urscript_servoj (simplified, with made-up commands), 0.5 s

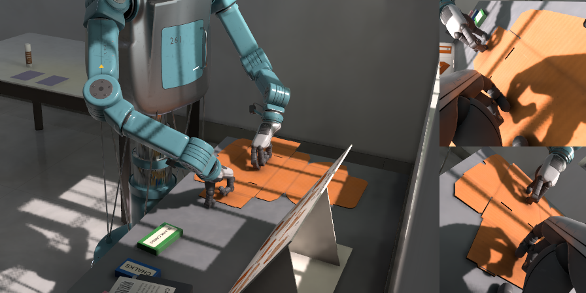R joints 42 39 -49 64 99 -67 -88, 466 -241 -1, 1 10 -99, 3 99 10, 26, tips 16 19 107, 16 75 108, 6 43 74. L joints 35 15 -52 84 46 -59 -40, 446 7 -2, 13 5 -99, -17 98 3, 24, tips 17 -19 106, 17 -73 105, 6 -44 75. Torso joints 342. Base. Camera 1202 -1305 763, -52 74 -42, 80 59 5
right: servoj([0.7325, 0.6818, -0.8605, 1.1233, 1.7280, -1.1652, -1.5423])
right: rq_move(187)
right: set_thumb([0.016, 0.019, 0.107])
right: set_index([0.016, 0.075, 0.108])
right: set_middle([0.006, 0.043, 0.074])
left: servoj([0.6065, 0.2573, -0.9058, 1.4650, 0.8075, -1.0273, -0.6942])
left: rq_move(190)
left: set_thumb([0.017, -0.019, 0.106])
left: set_index([0.017, -0.073, 0.105])
left: set_middle([0.006, -0.044, 0.075])
set_torso([0.342])
set_base([0.000, 0.000, 0.0000])

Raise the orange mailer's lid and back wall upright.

right: servoj([0.7453, 0.6859, -0.9085, 1.1657, 1.7392, -1.1267, -1.4997])
right: rq_move(183)
right: set_thumb([0.016, 0.017, 0.107])
right: set_index([0.017, 0.075, 0.108])
left: servoj([0.6041, 0.2553, -0.9127, 1.4478, 0.7992, -1.0289, -0.6962])
left: rq_move(178)
left: set_thumb([0.016, -0.019, 0.106])
left: set_index([0.015, -0.079, 0.111])
set_torso([0.341])
